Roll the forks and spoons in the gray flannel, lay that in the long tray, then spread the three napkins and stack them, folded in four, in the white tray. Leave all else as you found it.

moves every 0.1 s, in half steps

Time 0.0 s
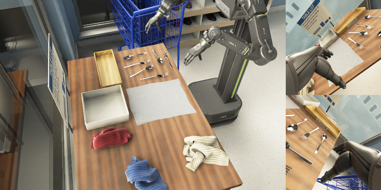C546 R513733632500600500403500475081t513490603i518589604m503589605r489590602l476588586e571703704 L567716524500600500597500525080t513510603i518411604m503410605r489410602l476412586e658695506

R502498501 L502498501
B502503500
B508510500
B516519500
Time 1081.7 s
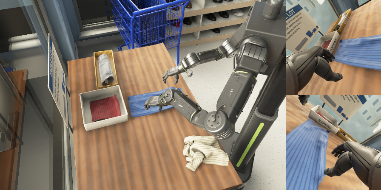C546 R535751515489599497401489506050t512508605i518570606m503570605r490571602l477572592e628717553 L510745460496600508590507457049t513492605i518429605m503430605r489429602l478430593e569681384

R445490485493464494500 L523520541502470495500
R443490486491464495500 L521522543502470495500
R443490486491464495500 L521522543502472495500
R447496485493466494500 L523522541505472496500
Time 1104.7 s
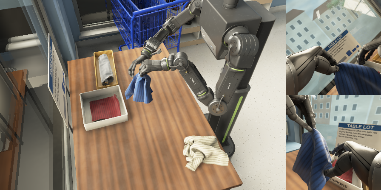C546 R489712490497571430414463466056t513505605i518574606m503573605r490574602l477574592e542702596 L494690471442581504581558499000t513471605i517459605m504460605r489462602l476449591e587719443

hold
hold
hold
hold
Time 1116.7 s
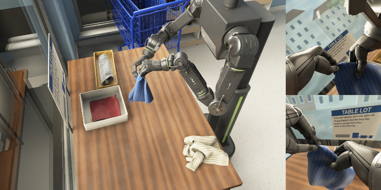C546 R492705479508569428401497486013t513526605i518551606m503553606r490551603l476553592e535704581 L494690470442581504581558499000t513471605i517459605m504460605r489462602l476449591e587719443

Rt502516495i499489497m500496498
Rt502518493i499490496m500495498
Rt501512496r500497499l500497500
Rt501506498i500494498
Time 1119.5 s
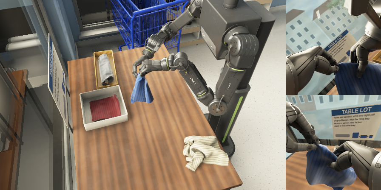C546 R492705480508569429401497485011t513527604i517551605m503551605r489550602l477552592e535704582 L494690470442581504581558499000t513470605i517459605m504460605r489462602l476449591e587719443

R498512516499496504500i500501500l500502500
R497514518499494504500
R497516520499494504500
R497516520499494504500
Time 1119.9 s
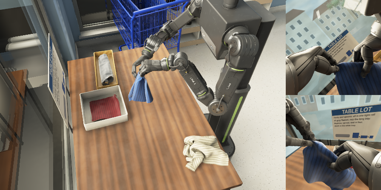C546 R491707482509569428402495483013t513527604i517552605m503552605r489552602l477554592e537704585 L494690470442581504581558499000t513470605i517459605m504460605r489462602l476449591e587719443

R497516520499494504500
R497516520499492504500
R497516520498492506500
R497516520
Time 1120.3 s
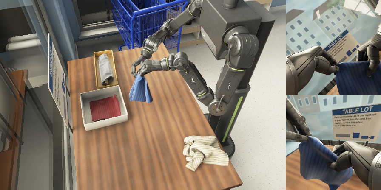C546 R490711486510569428403492478013t513527604i517552605m503552605r489552602l477554592e538703590 L494690470442581504581558499000t513470605i517459605m504460605r489462602l476449591e587719443

R497516518499494504500
R498512516499496504500
R499508510
R500504506499498502500
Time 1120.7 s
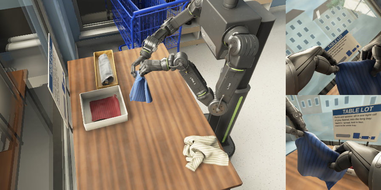C546 R489713489511569428404490476013t513527604i517552605m503552605r489552602l477554592e539702593 L494690471442581504581558499000t513470605i517459605m504460605r489462602l476449591e587719443

hold
hold
hold
hold
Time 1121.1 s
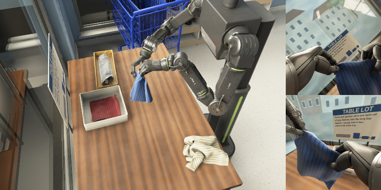C546 R489713489511569428404490475013t513527604i517552605m503552605r489552602l477554592e539702593 L494690471442581504581558499000t513470605i517459605m504460605r489462602l476449591e587719443

hold
Rt500502500i500498500m500499500r500497500l500498500
Rt500505500i500495500m500496500r500494500l500495500
Ri500495500
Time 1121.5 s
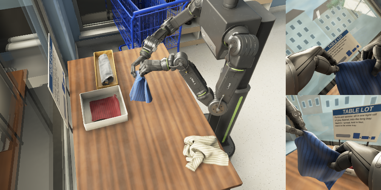C546 R489713489511569428404490475009t513528604i517550606m503551605r489550603l477552592e539702593 L494690471442581504581558499000t513470605i517459605m504460605r489462602l476449591e587719443

Rt500505500i500494500m500496500r500494500l500495500
Rt500504500i500494500m500496500r500494500l500495500
Rt500505500i500494499m500496500r500494500l500495500
Rt500505500i500493498m500495500r500494499l500495500
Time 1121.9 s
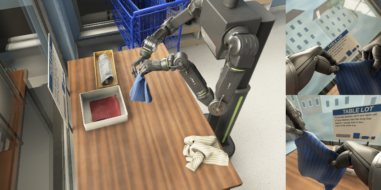C546 R489713489511569428404490475002t513531605i518545606m503546605r489543603l476546592e539702593 L494690471442581504581558499000t513470605i517459605m504460605r489462602l476449591e587719443

Rt500507499i500493498m500495500l501495500
Rt500503499i500495499m500495500l501496500
Ri499497499m501494499
Rt500516495i499493497m501497498r501498500
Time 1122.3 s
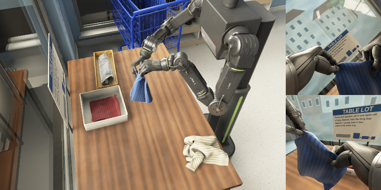C546 R489713489511569428404490475001t513529606i518543606m503542606r489540602l477541592e539702593 L494690471442581504581558499000t513470605i517459605m504460605r489462602l476449591e587719443

Rt502526491i499489496m501496497
Rt503533486i498486494m501494496
hold
Rt502532487m500492496
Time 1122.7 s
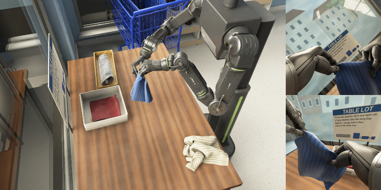C546 R489713489511569428404490475000t514530606i521542606m505543606r489541604l477540592e539702593 L494690471442581504581558499000t513470605i517459605m504460605r489462602l476449591e587719443

R502498501502500501500
R502496501503500503500 L502500501
R501494502505500505500t501533486 L502502501502500501500
R500490506508500510500m501491495 L500502500
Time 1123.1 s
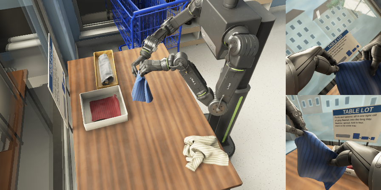C546 R489713489510570429404489475000t515531606i522543606m503543606r489541604l477540592e538702593 L494690471442581504581558499000t513470605i517459605m504460605r489462602l476449591e587719443

R500488508509498513500 L500504500
R499486510511498513500i494484493 L500504500502502501500
R499488510511498513500 L500504500
R499488510511500513500 L501504498
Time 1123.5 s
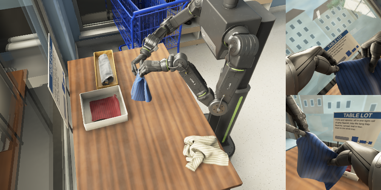C546 R489711491506574433405483473000t515532606i520544606m503543606r489541604l477540592e538700594 L494691471442581505581559499000t513470605i517459605m504460605r489462602l476449591e588719443

R499488510512500516500 L501504498502500501500
R499488512512500516500 L501504498
R499488510513498514500e488486507 L501504498504500501500
R499488510511498513500e490486508 L500504500
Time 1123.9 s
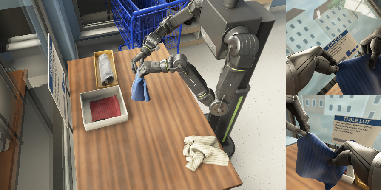C546 R488710493499579439407477472000t514532606i520544606m503543606r489541604l477540592e537699595 L494692470441581506581559500000t513470605i517459605m504460605r489462602l476449591e589720443

R499488510511498513500e490488508 L500504500
R499488510510500515500e492490506 L500504500502500501500
R499488510511500513500e493492504 L501504498
R500488508509500511500
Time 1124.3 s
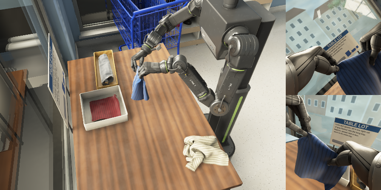C546 R487708495493582444409472470000t514532606i520544606m503543606r489541604l477540592e535697596 L493692470441581507581559501000t513470605i517459605m504460605r489462602l476449591e589720443

R500492506508498508500 L502502499
hold
L502500501
hold
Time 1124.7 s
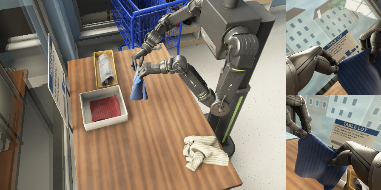C546 R487707496490584447410470468000t514532606i520544606m503543606r489541604l477540592e535697597 L493693470441581507581559501000t513470605i517459605m504460605r489462602l476449591e590720443

hold
hold
hold
L502500499
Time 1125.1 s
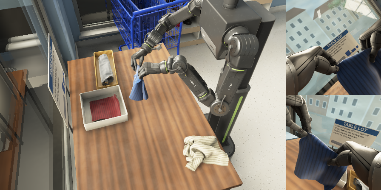C546 R487707496490584447410470468000t514532606i520544606m503543606r489541604l477540592e535697597 L493693470441581507581559501000t513470605i517459605m504460605r489462602l476449591e590720443

L503500497
hold
hold
hold
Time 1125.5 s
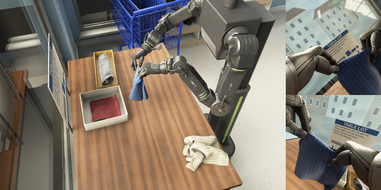C546 R487707496491584447410470468000t514532606i520544606m503543606r489541604l477540592e535697597 L493693470441581507581559501000t513470605i517459605m504460605r489462602l476449591e590720442

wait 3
R504494501503502505500
R503490503504502509500
R503484503508504517500
R503480505511504520500
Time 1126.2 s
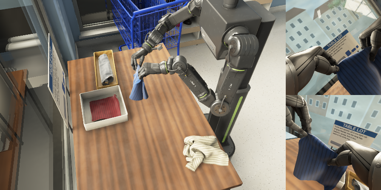C546 R487706496486585448411466468000t514532606i520544606m503543606r489541604l477540592e535697596 L493693470441581507581559501000t513470605i517459605m504460605r489462602l476449591e590720442

R503478505514506525500
R501476504514506525500
R501476504514506525500
R501478504514504525500
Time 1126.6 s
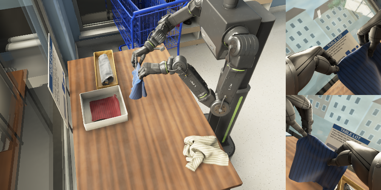C546 R486703497473586456415457468000t514532606i520544606m503543606r489541604l477540592e534697595 L493693470441581507581559501000t513470605i517459605m504460605r489462602l476449591e590720442

R503480505511504522500
R503484505508502517500
R503490503506502510500
hold
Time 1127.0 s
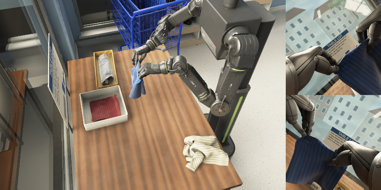C546 R486700498464585461420450467000t514532606i520544606m503543606r489541604l477540592e534697594 L493693470441581507581559501000t513470605i517459605m504460605r489462602l476449591e590720442

R502498501
hold
hold
hold
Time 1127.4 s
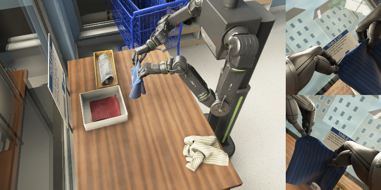C546 R486700498463585462420450467000t514532606i520544606m503543606r489541604l477540592e534697594 L493693470441581507581559501000t513470605i517459605m504460605r489462602l476449591e590720442

hold
hold
hold
hold
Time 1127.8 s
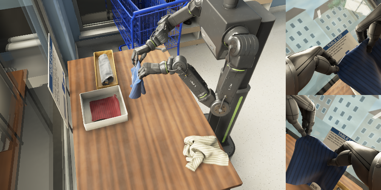C546 R486700498463585462420450467000t514532606i520544606m503543606r489541604l477540592e534697594 L493693470441581507581559501000t513470605i517459605m504460605r489462602l476449591e590720442

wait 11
R507502506 L509502507
R515506514 L515506514
R524512525 L524512525
R530516533 L530514533
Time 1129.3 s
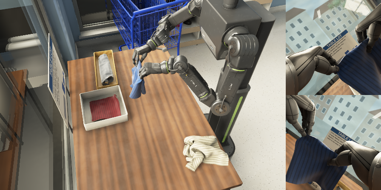C546 R487701500463585462420450467000t514532606i520544606m503543606r489541604l477540592e535698596 L495694472441581507581559501000t513470605i517459605m504460605r489462602l476449591e592721444

R535518539 L535518539e528504504
R537518539 L537518539e527500493
R535520539 L537520539501502498500e529500493
R535520539 L537520539e532504511
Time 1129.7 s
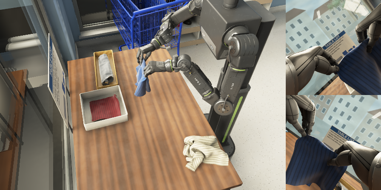C546 R493704506463585462420450467000t514532606i520544606m503543606r489541604l477540592e541697603 L500697478441581507581559501000t513470605i517459605m504460605r489462602l476449591e597721444

R534520541 L537520539e535508522
R537520539 L535520539e537508525
R532516534 L530518533e529504516
R524514525 L524512525e519502505
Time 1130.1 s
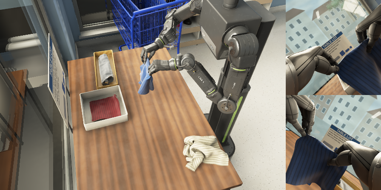C546 R499707513463585462420450467000t514532606i520544606m503543606r489541604l477540592e547696611 L506701485442581508581558500000t513470605i517459605m504460605r489462602l476449591e603722448

R515508514 L515508514e509500496
Le503500497
hold
hold
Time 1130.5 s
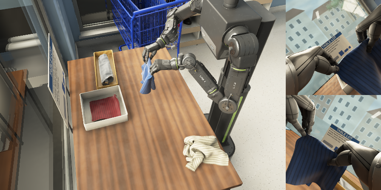C546 R500709515463585462420450467000t514532606i520544606m503543606r489541604l477540592e549695613 L507702486442581508581558500000t513470605i517459605m504460605r489462602l476449591e604722448

hold
hold
hold
hold
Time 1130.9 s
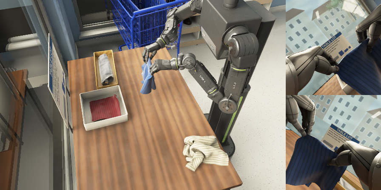C546 R500709515463585462420450467000t514532606i520544606m503543606r489541604l477540592e549695613 L508702486442581508581558500000t513470605i517459605m504460605r489462602l476449591e604722448

hold
hold
hold
hold
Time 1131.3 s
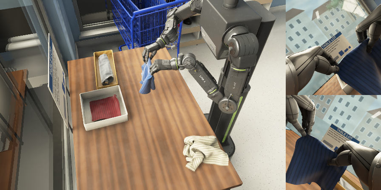C546 R500709515463585462420450467000t514532606i520544606m503543606r489541604l477540592e549695613 L507702486442581508581558500000t513470605i517459605m504460605r489462602l476449591e604722448

hold
hold
hold
hold
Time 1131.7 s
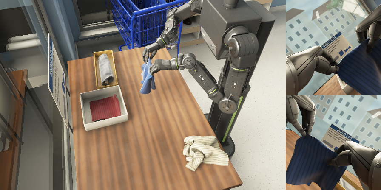C546 R500709515463585462420450467000t514532606i520544606m503543606r489541604l477540592e549695613 L508702486442581508581558500000t513470605i517459605m504460605r489462602l476449591e604722448

hold
hold
hold
hold
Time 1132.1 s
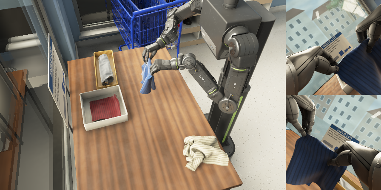C546 R500709515463585462420450467000t514532606i520544606m503543606r489541604l477540592e549695613 L508702486442581508581558500000t513470605i517459605m504460605r489462602l476449591e604722448

hold
hold
hold
hold
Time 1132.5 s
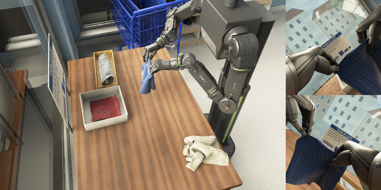C546 R500709515463585462420450467000t514532606i520544606m503543606r489541604l477540592e549695613 L508702486442581508581558500000t513470605i517459605m504460605r489462602l476449591e604722448

hold
hold
hold
hold
hold
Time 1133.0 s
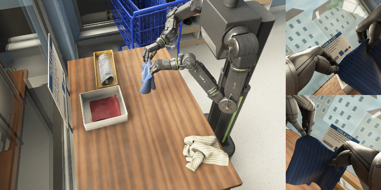C546 R500709515463585462420450467000t514532606i520544606m503543606r489541604l477540592e549695613 L508702486442581508581558500000t513470605i517459605m504460605r489462602l476449591e604722448

hold
hold
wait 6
R501502496497500497500 L502498499500498500500
R500506492494498492500 L501498496501496498500
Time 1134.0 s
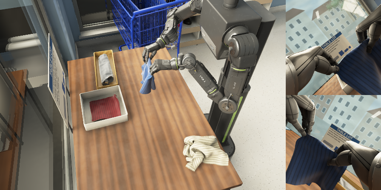C546 R500709515464585461420451467000t514532606i520544606m503543606r489541604l477540592e549695613 L507702486442581508581558501000t513470605i517459605m504460605r489462602l476449591e604722448

R499510487492498485500 L500496494499496496500
R498514485489498480500 L498494491500494494500
R498516483487496478500 L498492491500494494500
R497518481486496475500 L499492489500494494500
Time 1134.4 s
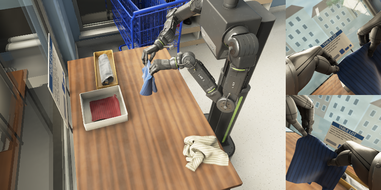C546 R500712512474586455415458469000t514532606i520544606m503543606r489541604l477540592e549695612 L507701485445583506583555503000t513470605i517459605m504460605r489462602l476449591e602722450

R499518481486496475500 L499492489500494494500
R500518479486496475500 L499492489498494493500
R500518479484496475500 L496492491498492493500
R498518479484498477500e489500493 L496492491500492492500
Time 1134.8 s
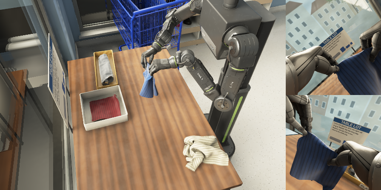C546 R500715509486585449411467470000t514532606i520544606m503543606r489541604l477540592e547695611 L506700484447585503585553505000t513470605i517459605m504460605r489462602l476449591e599722451

R498518477482498476500 L496492491500492492500
R500518477482500476500 L498492493500492492500
R501518475480500476500 L498492493500492494500
R503518476480500476500 L498492493502492494500e484500527
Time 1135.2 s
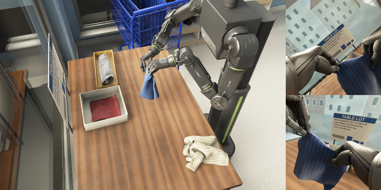C546 R499718504499579438407477473000t514532606i520544606m503543606r489541604l477540592e546696609 L506699482452587501587548510000t513470605i517459605m504460605r489462602l476449591e595722454

R501518475480500476500 L498492493502492494500e492502552
R500518477482500476500 L498492493502494492500e502500577
R501514482483500479500 L498496493500494492500e505498578
R502512486488502484500 L500496494e505496564
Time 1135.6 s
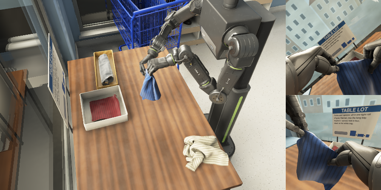C546 R500721500509571430404487474000t514532606i520544606m503543606r489541604l477540592e546698607 L505698481455589500589544514000t513470605i517459605m504460605r489462602l476449591e595722464

R503506490492502490500 L502498494499496498500e502498538
L503498497
hold
hold
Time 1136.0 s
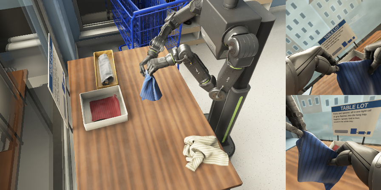C546 R500721499511569429404490475000t514532606i520544606m503543606r489541604l477540592e546699606 L505698481456590499589544515000t513470605i517459605m504460605r489462602l476449591e595722469

hold
hold
Rt501527489i497488495m500495497r500502500l498503501
R502500499t498502500i499508502m499514502r498519503l495519503
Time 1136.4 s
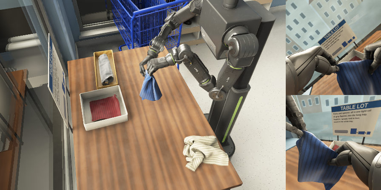C546 R500721499511569429404490475000t514532606i520545606m503544606r489543604l476542592e546699606 L505698481456590499589544515000t513470605i517459605m504460605r489462602l476449591e595722469

Rt498472500i500530502m500533501r498537501l497534500
Rt498460498i499535500m501536499r500538498l502536496
Rt500463497i499528498l504525493
Rt500481497i498517497m501515498r502512497
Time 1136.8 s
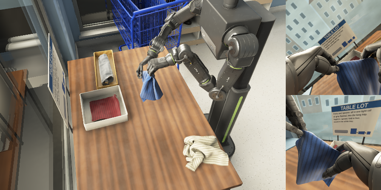C546 R500721499511569429404490475069t513497605i519577608m503581606r488582603l476580590e546699606 L505698481456590499589544515000t513470605i517459605m504460605r489462602l476449591e595722469

Rm500507499r502505498l501507497
Ri499507498r501503499
hold
hold
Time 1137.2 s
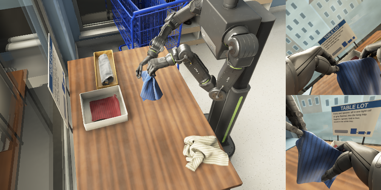C546 R500721499511569429404490475079t512493604i518583606m503586606r490586602l477584588e546699606 L505698481456590499589544515000t513470605i517459605m504460605r489462602l476449591e595722469

hold
hold
hold
hold
